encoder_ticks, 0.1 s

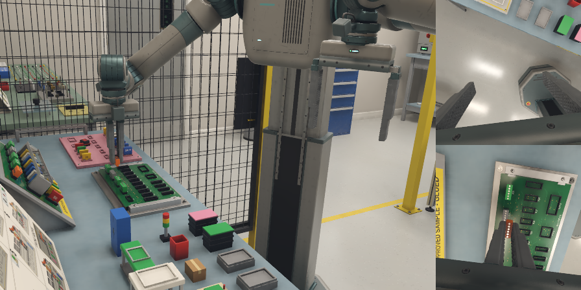R joints 30 40 -35 109 52 -108 161, 531 -305 92, -1 0 -100, -87 50 1, 11. L joints 77 58 -71 114 -93 100 -125, 542 334 298, 0 0 -100, 0 -100 0, 128. Torso joints 885. Base. Camera 1381 531 514, -82 -48 -30, -52 86 4
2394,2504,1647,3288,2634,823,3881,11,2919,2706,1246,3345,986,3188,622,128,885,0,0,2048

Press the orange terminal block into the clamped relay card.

2457,2421,1599,3222,2601,810,3900,0,2918,2707,1246,3346,986,3187,622,128,885,0,0,2048
